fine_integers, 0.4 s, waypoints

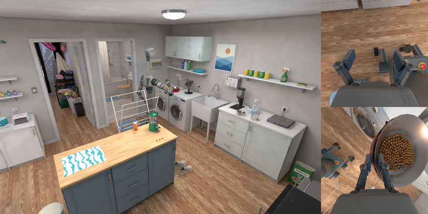R 423 -169 1141, 51 11 -85, 70 -63 34, 16. L 208 224 580, 58 -7 -81, -13 -99 -1, 96. Base. Camera -1747 -2796 2173, 54 74 -39, 81 -59 0
42318,-16908,114116,26012,12903,7995,1608,20830,22389,57970,29535,-2013,9564,9600,0,0,0

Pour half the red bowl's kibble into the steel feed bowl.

42307,-16892,114330,25847,12858,8084,0,20825,22388,57987,29534,-2017,9580,9600,15,-3,1
